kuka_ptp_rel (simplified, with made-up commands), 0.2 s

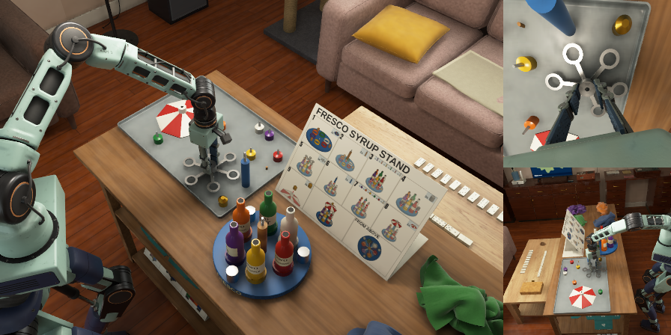R joints -62 66 -48 90 59 52 36, 502 279 44, 0 0 -100, -68 -73 0, 33. Torso joints 364. Base. Camera 376 -715 1184, 16 63 -76, 97 -26 -1

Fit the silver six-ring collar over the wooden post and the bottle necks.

PTP_REL {A1 -2.19, A2 -4.90, A3 -1.86, A4 4.38, A5 -2.35, A6 0.80, A7 -0.18}
GRIP(0.0)
